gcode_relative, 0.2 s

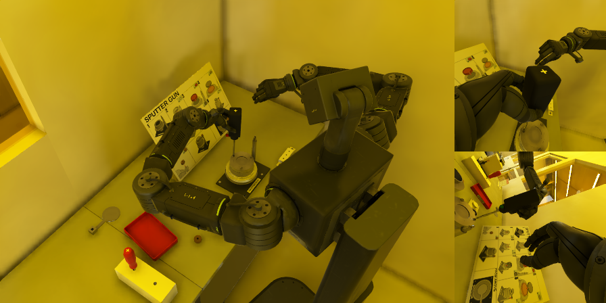R 526 -245 275, 56 35 -75, 9 88 47, 16, tips 13 25 105, 19 54 105, 6 54 105, -8 34 55, -17 32 50. L 486 -82 279, -56 -51 -65, -70 72 3, 37, tips 13 -15 105, 19 -64 105, 5 -64 105, -9 -36 47, -18 -35 43. Base. Camera -237 588 1249, 50 -44 -75, -66 -75 0

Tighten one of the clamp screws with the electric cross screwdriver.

T1 G91 G1 X0.0 Y0.0 Z0.0 A0.0 B0.0 C0.0 S16.0
T2 G91 G1 X1.9 Y0.8 Z-5.5 A0.0 B0.0 C0.0 S22.2
